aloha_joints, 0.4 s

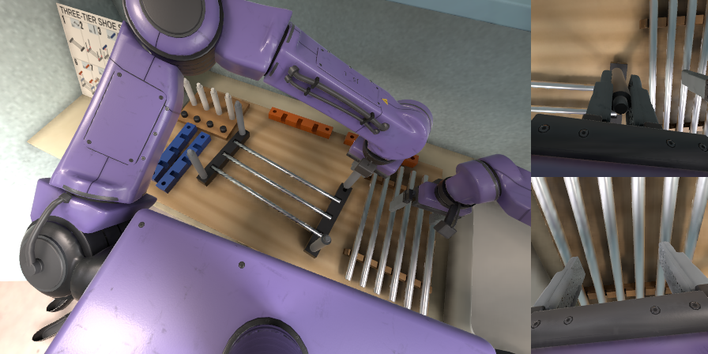R joints 136 68 28 126 70 79 -154, 399 -301 84, 0 0 -100, 0 100 0, 94. L joints 123 -4 65 94 -52 -69 -90, 430 -122 169, 24 -8 -97, -33 -95 0, 21. Torso joints 740. Base. Head 20 64. Camera 108 20 635, 41 15 -90, 34 -94 0
[2.139, -0.070, 1.135, 1.646, -0.911, -1.213, -1.564, 0.22, 2.380, 1.189, 0.486, 2.196, 1.230, 1.371, -2.686, 1.00, 0.740, 0.000, 0.000, 0.000, 0.349, 1.115]

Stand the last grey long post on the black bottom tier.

[2.125, -0.087, 1.130, 1.640, -0.929, -1.196, -1.571, 0.00, 2.380, 1.191, 0.485, 2.197, 1.230, 1.371, -2.686, 1.00, 0.740, 0.000, 0.000, 0.000, 0.349, 1.115]
